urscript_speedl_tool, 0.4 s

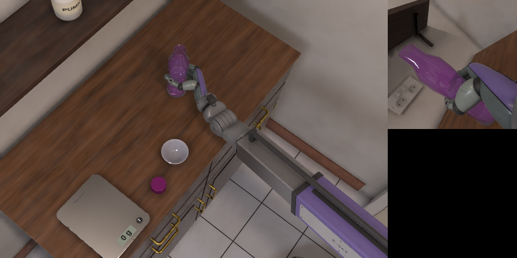R 14 1209 785, -96 0 28, 28 0 96, 25, tips 14 26 121, 21 71 123, 4 62 122, -13 71 119, -28 91 103. Camera 1335, 6 90 44, 100 -7 0

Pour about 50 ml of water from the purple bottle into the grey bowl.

speedl(in_tool([0.024, -0.074, -0.096, 0.02, -0.22, -0.33]), a=5)
rq_move(227)
set_thumb([0.000, 0.000, 0.000])
set_index([0.000, 0.000, 0.000])
set_middle([0.000, 0.000, 0.000])
set_ring([0.000, 0.000, 0.000])
set_little([0.000, 0.010, -0.002])
